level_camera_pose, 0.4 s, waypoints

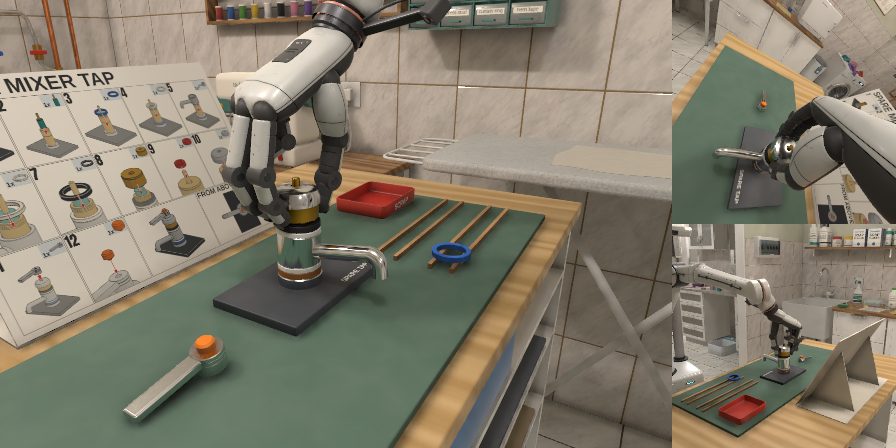R -48 175 538, 0 100 1, -80 1 -60, 39, tips 22 35 176, 35 96 177, 8 95 178, -15 61 79, -31 59 72. Camera 296, -1 35 94, 100 2 0
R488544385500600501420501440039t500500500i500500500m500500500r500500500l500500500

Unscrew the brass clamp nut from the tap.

R488543385501600500466500406025t501534490i497484496m500485494r500501499l501500500
